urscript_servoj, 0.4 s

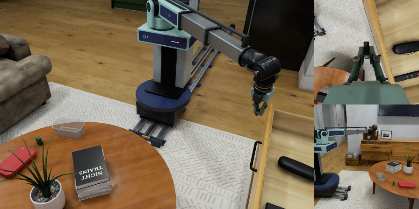R joints -48 90 225 215 14 -96 67, 593 690 690, -25 8 -97, 31 95 0, 13. Torso joints 416. Camera 1545 657 1333, -74 -34 -59, -42 91 1
servoj([-0.8418, 1.5752, 0.225, 0.215, 0.2439, -1.6786, 1.1666])
rq_move(220)
set_torso([0.416])

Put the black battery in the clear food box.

servoj([-0.7169, 1.5678, 0.189, 0.179, 0.2386, -1.6689, 1.1823])
rq_move(255)
